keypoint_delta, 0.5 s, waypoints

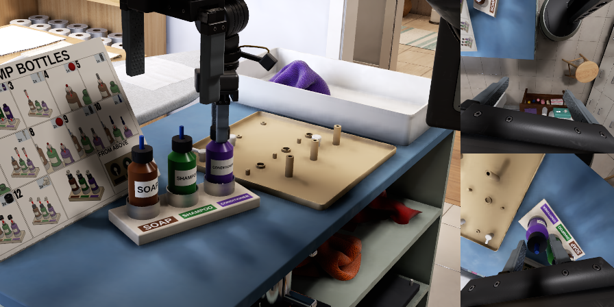R -7 503 1248, 0 100 0, 16 0 -99, 46. L -57 244 752, 0 100 0, 71 0 -71, 110. Base. Camera 650, 1 40 91, 100 -3 0

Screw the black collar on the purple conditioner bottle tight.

R501499501446499447553499550 L500501499 B500500500
